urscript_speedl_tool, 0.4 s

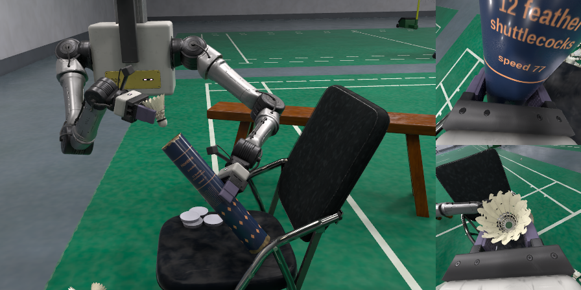R -179 308 1153, 91 27 -31, -33 0 -95, 46. L -7 535 1078, -48 50 -72, -50 52 69, 69. Base. Camera 1139, -1 33 94, 100 2 0

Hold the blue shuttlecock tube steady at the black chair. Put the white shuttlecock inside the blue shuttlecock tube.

speedl(in_tool([0.032, 0.032, 0.042, 0.00, 0.01, -0.01]), a=5) # right
rq_move(137) # right
speedl(in_tool([0.019, -0.018, -0.014, 0.14, 0.23, -0.07]), a=5) # left
rq_move(75) # left
set_base([0.000, 0.000, 0.000])
